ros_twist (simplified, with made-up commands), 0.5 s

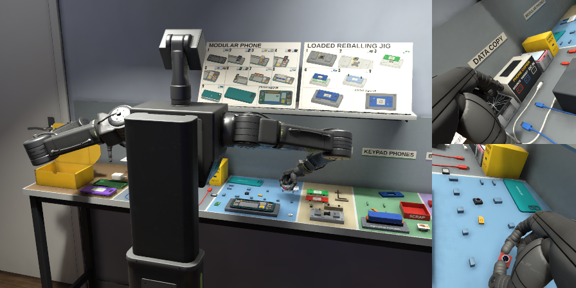R 481 -292 47, -27 26 -93, 68 74 0, 4, tips 15 27 90, 16 50 92, 5 37 53, -9 35 47, -18 35 43. L 386 421 171, 15 -30 -94, -81 51 -29, 81, tips 13 10 103, 18 -89 104, 3 -89 105, -11 -90 102, -24 -88 86. Base. Camera -1074 -434 667, 93 26 -26, 27 -96 0

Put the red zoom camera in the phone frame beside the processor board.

right_twist: {linear: {x: 0.002, y: -0.079, z: 0.006}, angular: {x: 0.00, y: 0.01, z: -0.70}}
right_gripper: {position: 0.000}
right_thumb: {thumb_x: 0.000, thumb_y: 0.000, thumb_z: 0.000}
right_index: {index_x: 0.000, index_y: 0.000, index_z: 0.000}
right_middle: {middle_x: 0.000, middle_y: 0.000, middle_z: 0.000}
right_ring: {ring_x: 0.000, ring_y: 0.000, ring_z: 0.000}
right_little: {little_x: 0.000, little_y: 0.000, little_z: 0.000}
left_twist: {linear: {x: 0.000, y: 0.000, z: 0.000}, angular: {x: 0.00, y: 0.00, z: 0.00}}
left_gripper: {position: 0.081}
left_thumb: {thumb_x: 0.000, thumb_y: 0.000, thumb_z: 0.000}
left_index: {index_x: 0.000, index_y: 0.000, index_z: 0.000}
left_middle: {middle_x: 0.000, middle_y: 0.000, middle_z: 0.000}
left_ring: {ring_x: 0.000, ring_y: 0.000, ring_z: 0.000}
left_little: {little_x: 0.000, little_y: 0.000, little_z: 0.000}
cmd_vel: {linear: {x: 0.000, y: 0.000}, angular: {z: 0.000}}
